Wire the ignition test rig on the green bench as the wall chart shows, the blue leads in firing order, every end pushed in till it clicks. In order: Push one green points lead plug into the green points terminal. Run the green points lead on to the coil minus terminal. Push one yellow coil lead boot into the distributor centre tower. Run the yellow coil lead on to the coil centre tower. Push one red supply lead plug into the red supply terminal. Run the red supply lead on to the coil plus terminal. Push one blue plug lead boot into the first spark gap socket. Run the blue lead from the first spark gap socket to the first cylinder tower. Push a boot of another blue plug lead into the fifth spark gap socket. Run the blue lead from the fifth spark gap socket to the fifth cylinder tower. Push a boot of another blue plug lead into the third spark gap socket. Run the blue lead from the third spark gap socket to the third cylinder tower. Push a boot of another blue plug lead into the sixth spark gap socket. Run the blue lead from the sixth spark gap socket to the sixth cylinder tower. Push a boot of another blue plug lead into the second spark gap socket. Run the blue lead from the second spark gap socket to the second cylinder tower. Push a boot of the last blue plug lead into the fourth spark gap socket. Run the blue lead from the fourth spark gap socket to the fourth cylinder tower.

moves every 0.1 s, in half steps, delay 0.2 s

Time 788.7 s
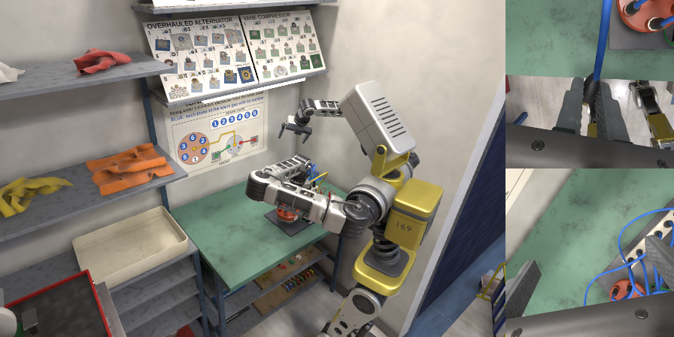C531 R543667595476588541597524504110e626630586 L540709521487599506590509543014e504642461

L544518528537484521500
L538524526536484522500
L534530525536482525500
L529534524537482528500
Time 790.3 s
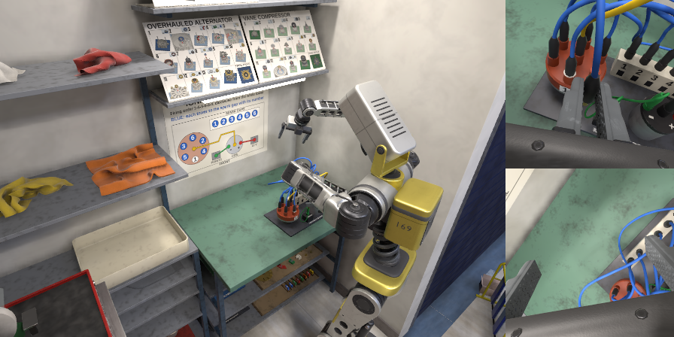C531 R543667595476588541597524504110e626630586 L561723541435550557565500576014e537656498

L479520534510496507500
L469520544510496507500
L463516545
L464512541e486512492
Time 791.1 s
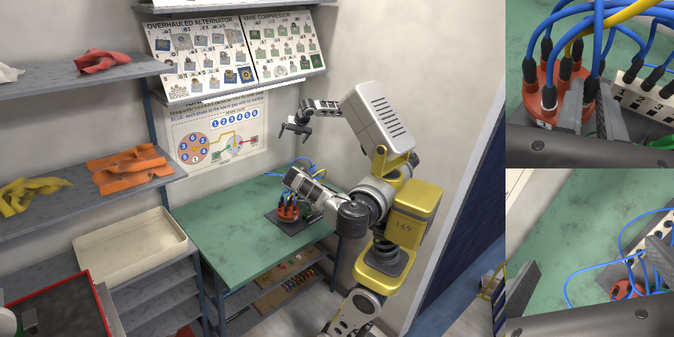C531 R543667595476588541597524504110e626630586 L551728554429542557562499578014e538661498

hold
hold
hold
hold
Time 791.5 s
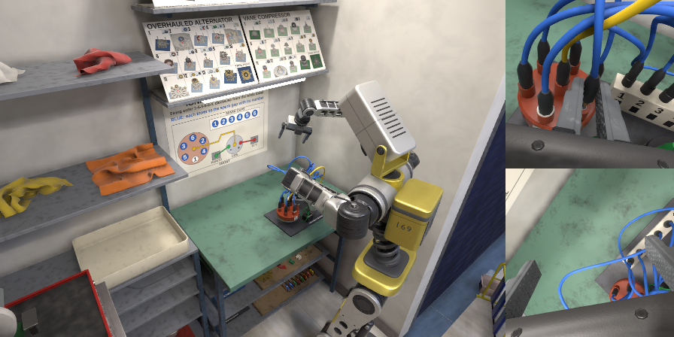C531 R543667595476588541597524504110e626631586 L549728556430542557563499578014e537662497

hold
hold
hold
L500502500
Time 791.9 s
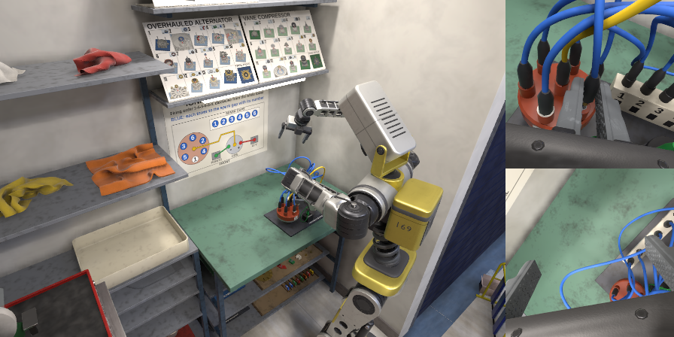C531 R543667595476588541597524504110e626631586 L549728556430542557563499578014e537662497

L498506499
L498510499
L500512500
L500512500
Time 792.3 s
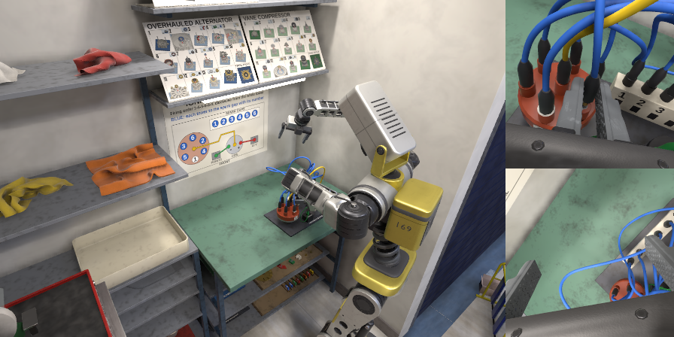C531 R543667595476588541597524504110e626631586 L549729556430542557563499578014e537662497

L500512500
L500512500
L500514500498500499500
L500516500
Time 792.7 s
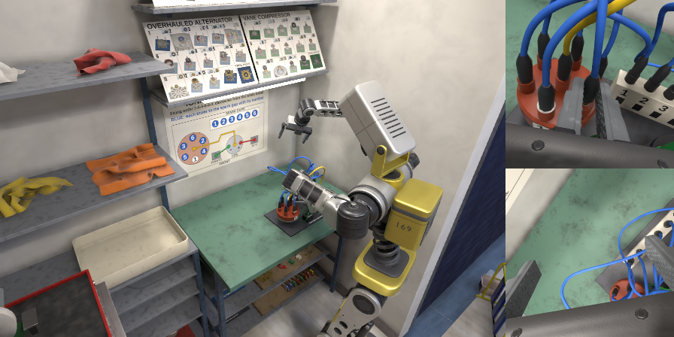C531 R543667595476588541597524504110e626631586 L549731556429541558563499578014e538664497

L500516500497500498500
L500518500
L500522500496500495500
L500524500
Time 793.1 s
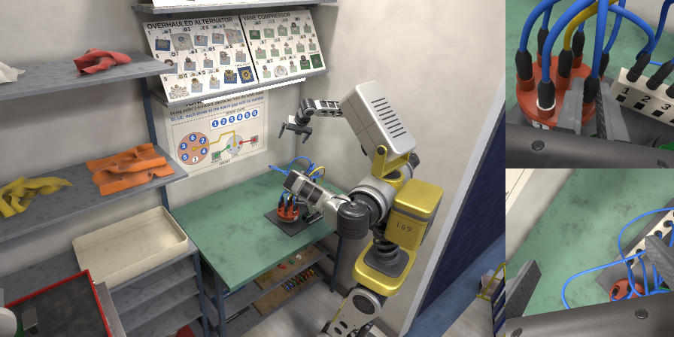C531 R543667595476588541597524504110e626630586 L549733556429541557562499578014e538665498

L500518500
hold
hold
L500510500
L500504500496502495513
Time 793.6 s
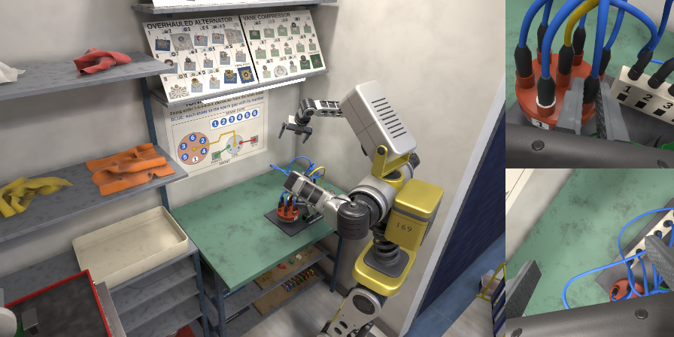C531 R543667595476588541597524504110e626631586 L549734556429541557562499578014e539666498

hold
hold
hold
hold
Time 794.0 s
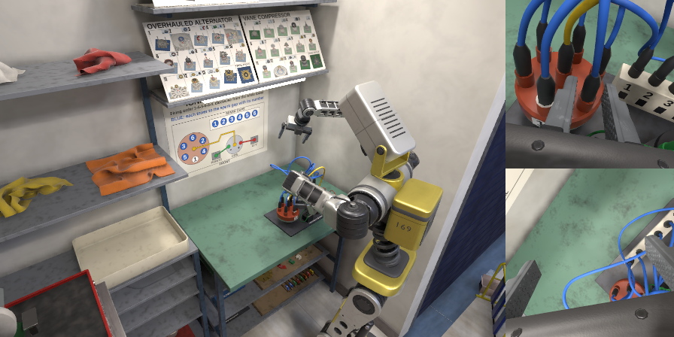C531 R543667595476588541597524504110e626631586 L549734556430543557563499578027e538666497

hold
R499498502 L514492485
R499494502500500503500 L530484467498500499500
R499486502502500504500 L537472451494502495500
R498480503501502506500 L535462441487506490500
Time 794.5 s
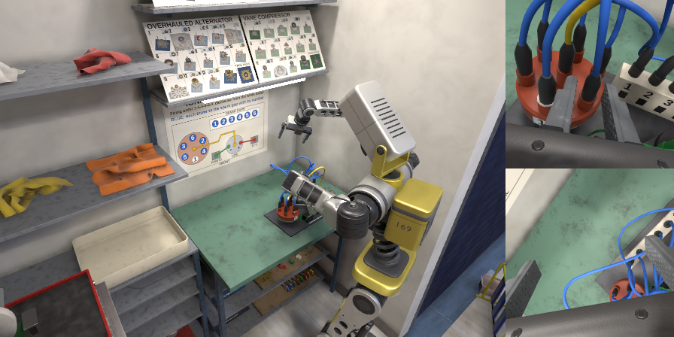C531 R543667595476588541597524504110e626630586 L550734555430544557563499578027e538665497

R494476505502502507500 L513454440480512483500
R492472507501502508500e503496500 L488446443474514478500e420438450
R491466508503502510500e504490498 L473442450470516473500
R493462510504502511500e505486496 L472440454469518472500
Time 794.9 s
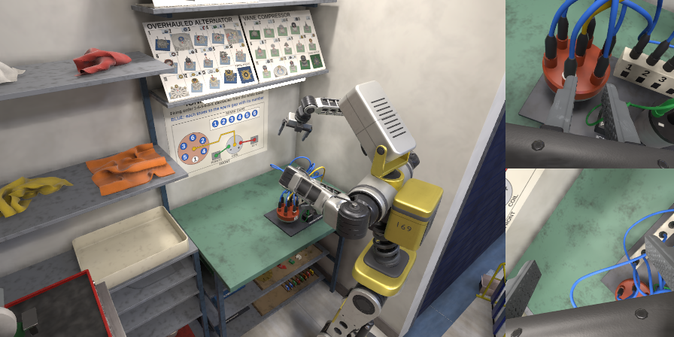C531 R542663596473587542596528504110e626630586 L556726543437554556567501574027e532658495

R493458510503502512500 L475436456470518473500
R493456510503502512500 L481434458469518474500
R490456510503502512500 L489434459471518476500
R490456510503502512500 L495434461472516474540
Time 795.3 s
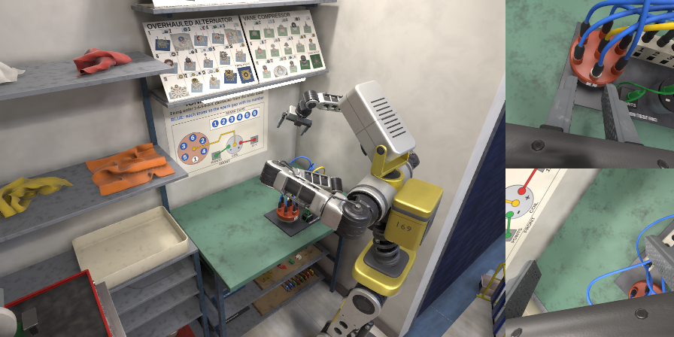C531 R540655598467583544593536503110e627627585 L551713532457576549576502565027e514643478

R490458510503502512500 L499432462474516475540
R493460510503504512500 L502430461474516475540
R494464508503502510500 L505430461472516477540
R492466507503502510500 L506430462472514477525
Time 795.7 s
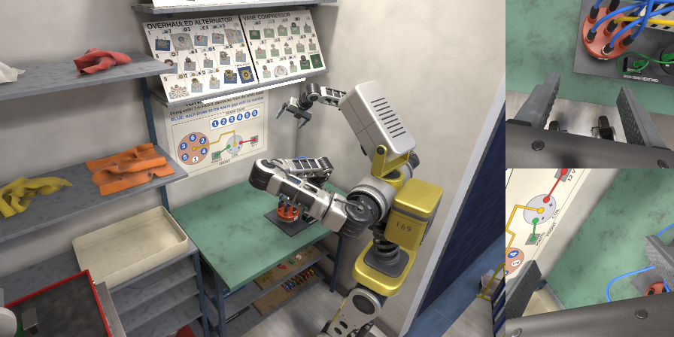C531 R538645600460579546590544502110e628625585 L550699524478591535584499555067e507633461

R494472508504502508500 L509434464476514479500
R496478505502502507500 L510440467480512480500
R498486503 L510450473482510484500
R498492503500500503500 L508460479485508486500
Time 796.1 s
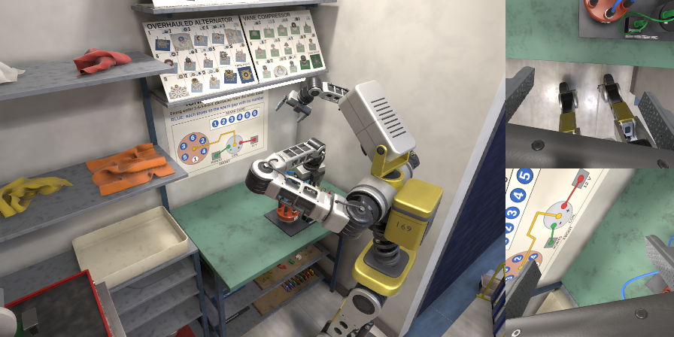C531 R537638602455575549586550502110e628624584 L551684515496598519589495545110e505629452

L506478489
R500500500 L501492496497502498500
hold
R500500500
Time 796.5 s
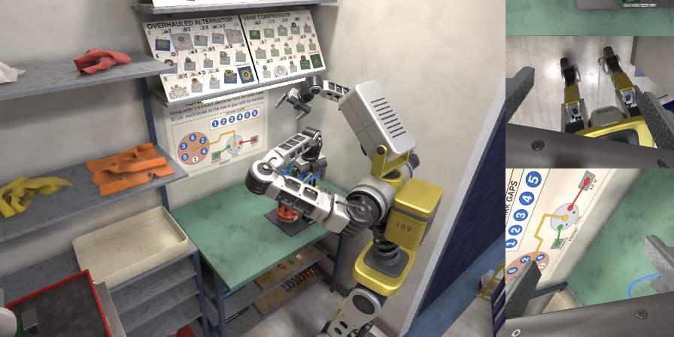C531 R537636602454574549585552502110e628623584 L553675511507599509591490541110e504628450

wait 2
L499502502
hold
L500502500
hold
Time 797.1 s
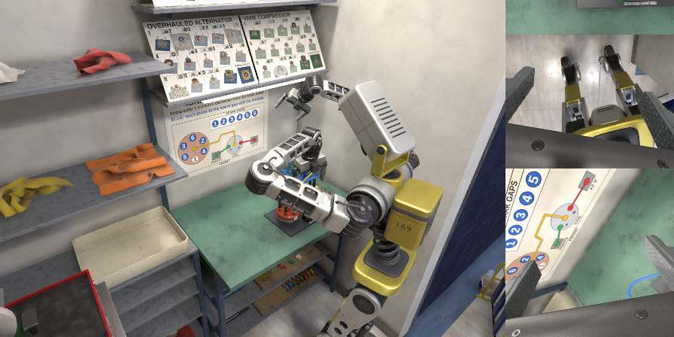C531 R537636602454574549585552502110e628623584 L553675511507599508591490540110e504628450

hold
hold
hold
hold
